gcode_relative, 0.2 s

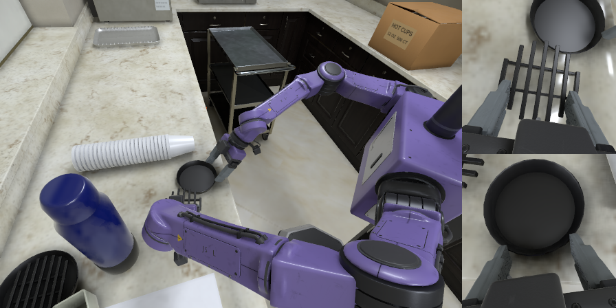R 556 215 25, 33 47 -82, 81 -58 0, 77. L 540 412 60, 32 -48 -82, -83 -55 0, 72. Camera 302 627 636, 29 -61 -74, -86 -50 7

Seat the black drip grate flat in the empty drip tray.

T1 G91 G1 X0.0 Y0.0 Z-1.0 A0.0 B0.0 C0.0 S77.0
T2 G91 G1 X11.1 Y-24.5 Z0.7 A0.1 B-0.1 C-6.6 S61.9
